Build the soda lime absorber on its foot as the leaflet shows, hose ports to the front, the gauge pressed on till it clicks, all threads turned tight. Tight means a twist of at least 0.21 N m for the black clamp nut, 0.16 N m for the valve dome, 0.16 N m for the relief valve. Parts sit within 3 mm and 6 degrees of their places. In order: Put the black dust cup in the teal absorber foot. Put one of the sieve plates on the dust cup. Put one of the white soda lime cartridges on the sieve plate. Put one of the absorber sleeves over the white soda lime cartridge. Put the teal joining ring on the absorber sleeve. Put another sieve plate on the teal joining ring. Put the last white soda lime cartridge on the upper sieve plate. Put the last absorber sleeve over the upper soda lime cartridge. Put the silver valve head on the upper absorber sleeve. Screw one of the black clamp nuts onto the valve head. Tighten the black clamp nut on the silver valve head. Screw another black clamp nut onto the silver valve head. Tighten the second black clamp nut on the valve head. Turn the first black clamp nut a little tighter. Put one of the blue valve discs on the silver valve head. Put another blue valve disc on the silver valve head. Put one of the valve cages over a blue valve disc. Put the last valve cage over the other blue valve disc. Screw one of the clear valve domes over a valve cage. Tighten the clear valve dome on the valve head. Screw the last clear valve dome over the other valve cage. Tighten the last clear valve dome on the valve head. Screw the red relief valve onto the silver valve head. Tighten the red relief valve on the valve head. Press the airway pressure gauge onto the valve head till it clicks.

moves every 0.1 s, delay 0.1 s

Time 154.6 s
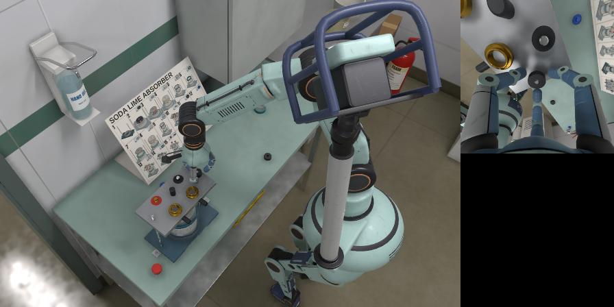C554 R474762426499600500493500600042t500471646i525514646m475515646e552662428

R500500500500445500500
R500500500500446500500
R500500500501446500500
R500500500501445500500
R500500499500446500500
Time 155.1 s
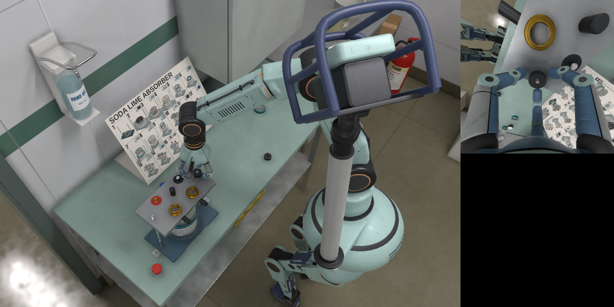C554 R474762426499600500410499544042t500471646i525514646m475515646e552662428

R500500500500446500500
R500500500500446500500
R500500500500445500500
R500500500501446500500
R500500500501446500500
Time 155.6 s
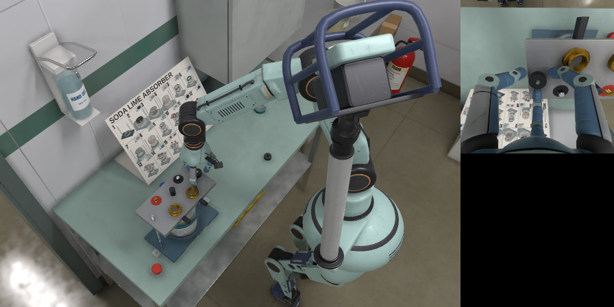C554 R474762426499600500416499445042t500471646i525514646m475515646e552662428

R500500500500446500500
R500500500500446500500
R500500500500446500500
R500500499501446500500
R500500500501445500500
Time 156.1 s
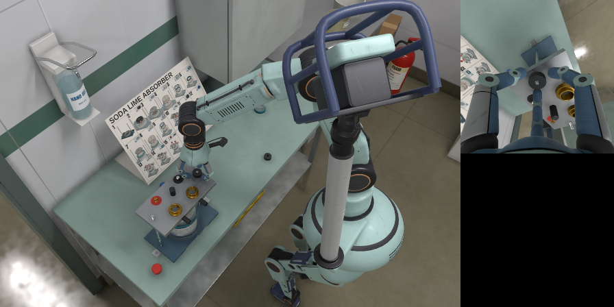C554 R474762426500600500503500400042t500471646i525514646m475515646e552662428

R500500500500445500500
R500500500500445500500
R500500500500446500500t500504500i496498500m504497500
R500500500500446500500
R500500500500450501500t500504500m504497500
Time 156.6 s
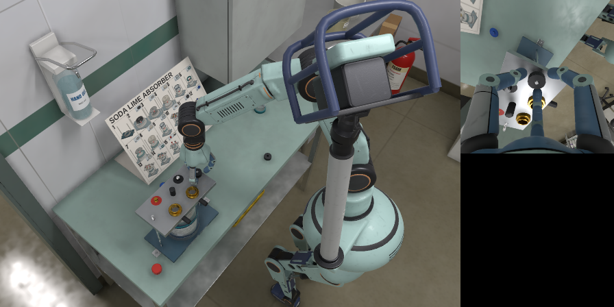C554 R474762426500600500588500452036t500474646i522513646m478513646e552662428

R500500500500468501500t500504500i496498500m504498500
Rt500504500i497498500m504498500
Rt500504500i497498500m504498500
R500500500500500500500t500499500i496498500m504498500
Ri496498500m500500499
Rt500507498i493496497m508495496
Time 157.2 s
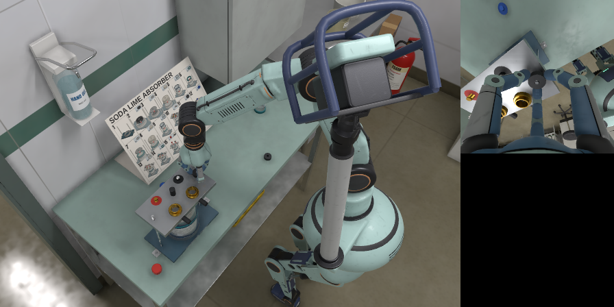C554 R474762426499600500598501478027t500477646i518510647m482511647e552662428

Rt500521491i478487486m524486485
Rt500525487i471483479m530483479
R500500500500504500500
R500500500500523500500
R500500500500543500500
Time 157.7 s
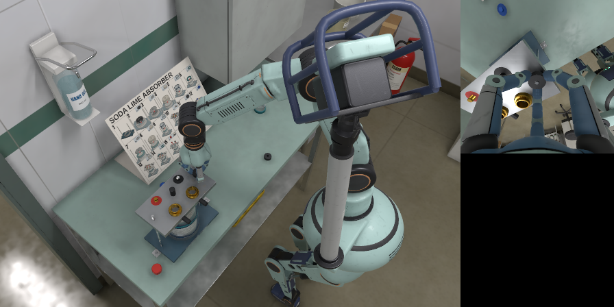C554 R474762426499600500593501464022t500480646i517509646m484510646e552662428

R500500500500552500500t500524486i470484478m530482478
R500499500500555499500t500527484i467482474m533480474
R500500500499554499500t500529482i464480470m536478470
R500500500499555500500t500531481i463479468m537477468
R501499500500555500500
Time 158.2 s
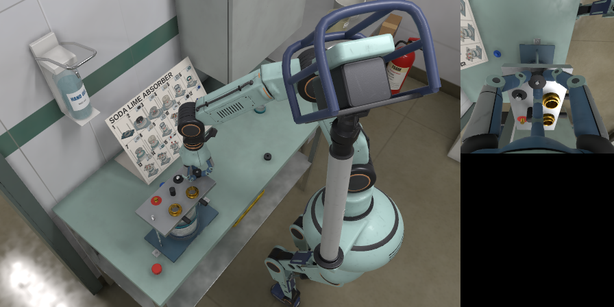C554 R474762426500600500519500402022t500481645i517509646m485511645e552662428

R501499500500555500500i462480468
R500500500500554500500
R500499500500554500500
R500499500500554500500
R500500500499555500500
